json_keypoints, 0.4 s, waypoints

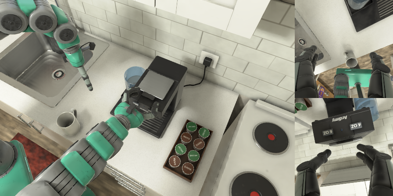R 702 -43 297, 80 45 -41, -43 89 15, 64, tips 0 -41 145, 12 40 146, -12 40 146. L 559 214 251, 0 0 -100, 0 -100 0, 126, tips 0 75 145, 12 -74 147, -12 -74 147. Camera 514 -392 943, 26 46 -85, 86 -51 -2
{"right": {"points": [606.6, -97.5, 346.1, 719.9, -80.7, 291.0, 684.2, -6.2, 303.7], "thumb": [0.0, -40.8, 145.2], "index": [11.5, 39.9, 146.5], "middle": [-11.5, 39.9, 146.5]}, "left": {"points": [559.0, 213.7, 371.2, 559.0, 140.7, 251.2, 559.0, 286.8, 251.2], "thumb": [0.0, 75.2, 145.4], "index": [11.5, -74.1, 146.5], "middle": [-11.5, -74.1, 146.5]}}

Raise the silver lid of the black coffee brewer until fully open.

{"right": {"points": [618.4, -86.9, 314.4, 735.0, -64.9, 271.5, 700.5, 3.9, 283.6], "thumb": [0.0, -39.3, 145.2], "index": [11.5, 38.1, 147.5], "middle": [-11.5, 38.1, 147.5]}}
